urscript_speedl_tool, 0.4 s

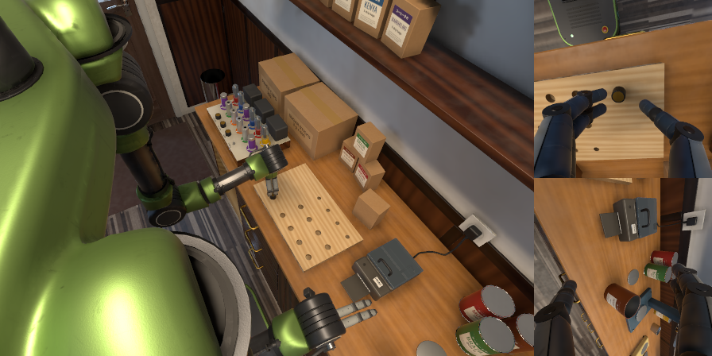R 177 789 136, 64 73 24, 69 -68 26, 126, tips 0 -75 146, 12 74 147, -12 74 147. L -7 911 626, 1 100 -6, -22 6 97, 44, tips 0 31 146, 12 -30 146, -12 -30 147. Base. Camera 996, -2 81 59, 100 2 0

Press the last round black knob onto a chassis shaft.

speedl(in_tool([-0.001, 0.000, 0.001, 0.00, 0.00, 0.00]), a=5) # right
rq_move(0) # right
set_thumb([0.000, 0.000, 0.000]) # right
set_index([0.000, 0.000, 0.000]) # right
set_middle([0.000, 0.000, 0.000]) # right
speedl(in_tool([-0.010, -0.006, 0.046, 0.00, 0.00, 0.00]), a=5) # left
rq_move(166) # left
set_thumb([0.000, 0.000, 0.000]) # left
set_index([0.000, 0.000, 0.000]) # left
set_middle([0.000, 0.000, 0.000]) # left
set_base([0.000, 0.000, 0.000])
